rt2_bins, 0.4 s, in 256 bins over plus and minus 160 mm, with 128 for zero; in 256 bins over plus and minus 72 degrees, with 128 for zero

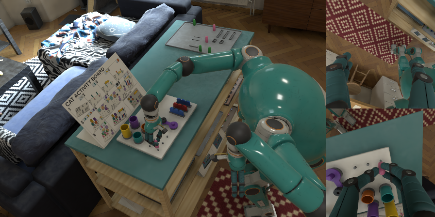R 558 120 884, 4 7 -100, 63 77 8, 3, tips 0 -11 145, 12 8 146, -12 11 146. L 241 378 1007, 0 0 -100, 0 -100 0, 126, tips 0 75 145, 12 -74 147, -12 -74 147. Base. Camera 342 900 1923, 13 -68 -72, -99 -4 -14

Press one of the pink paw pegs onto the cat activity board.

0 128 129 124 126 128 128 255 128 128 128 128 128 128 128 128 128 128 128 128 128 128 128 0 128 128 128 128 128 128 128 128 128 128 128 128
